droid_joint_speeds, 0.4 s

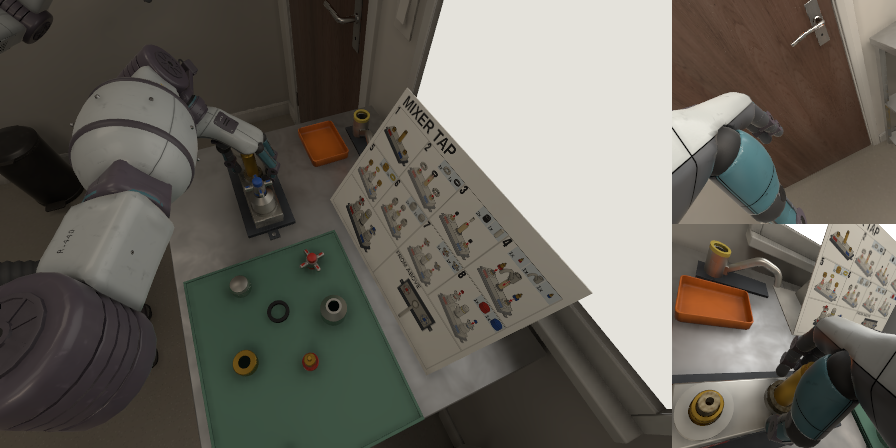R joints 139 37 -98 117 65 -101 114, 724 -97 63, 1 0 -100, 80 -60 0, 52, tips 22 22 153, 34 94 155, 9 94 154. L joints 91 67 -19 108 69 -97 24, 706 475 205, 0 0 -100, -100 0 0, 119, tips 22 14 152, 30 -130 154, 6 -130 154. Torso joints 279. Base. Camera 691 -611 618, 23 47 -85, 91 -41 2

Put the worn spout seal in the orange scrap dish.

[0.00, 0.00, 0.00, 0.00, 0.00, 0.00, 0.00, 0.74, 0.002, 0.031, 0.000, 0.000, -0.031, 0.000, 0.000, -0.029, 0.000, 0.00, 0.00, 0.00, 0.00, 0.00, 0.00, 0.00, 0.00, 0.000, 0.000, 0.000, 0.000, 0.000, 0.000, 0.000, 0.000, 0.000, 0.000, 0.000, 0.000, 0.000]
